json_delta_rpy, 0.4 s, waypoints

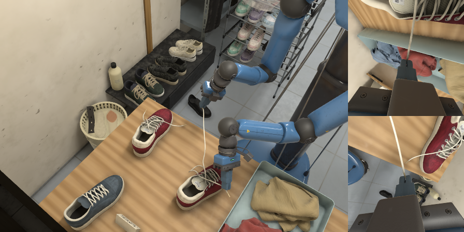R 442 -259 979, 32 -17 -93, 79 -49 36, 2. L 610 94 978, 39 57 -72, -91 11 -41, 1. Base. Camera 1045 342 2039, -35 -47 -81, -82 57 2

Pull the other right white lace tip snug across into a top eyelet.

{"right": {"grip": 0.00}, "left": {"position": {"x": 0.2, "y": -0.8, "z": -0.4}, "grip": 0.00}, "base": {"forward": 0.0, "left": -0.1, "turn_left": 0.0}}
